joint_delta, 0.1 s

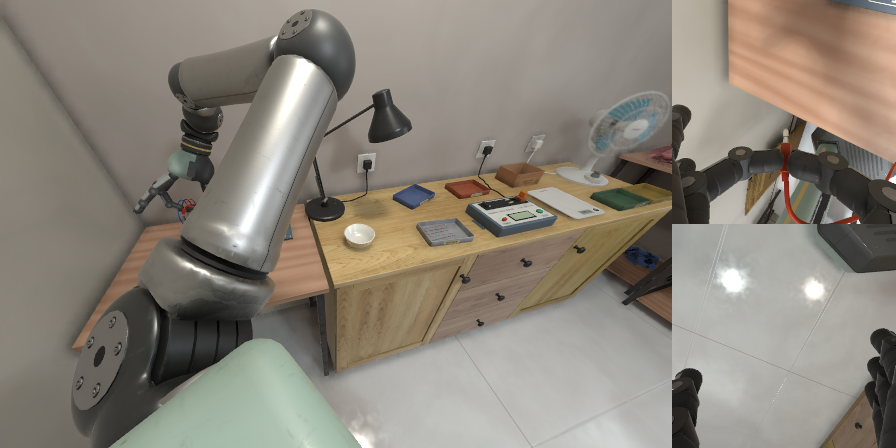R joints -9 107 -8 135 -67 0 45, 323 -411 -5, 0 0 -100, 0 100 0, 126, tips 0 -75 145, 23 74 147, 0 74 147, -23 74 147. L joints 128 9 88 104 47 59 -69, 168 644 239, -51 0 -86, 81 -33 -48, 1, tips 0 11 129, 23 -78 145, 0 -8 132, -23 -79 145. Torso joints 602. Base. Head 45 38. Camera 114 61 552, 55 56 -62, 71 -71 0

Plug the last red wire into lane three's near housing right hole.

R501500499500500500500500 L444443481537548426310499t500486490i500500500m500525479r500500500 B500500500
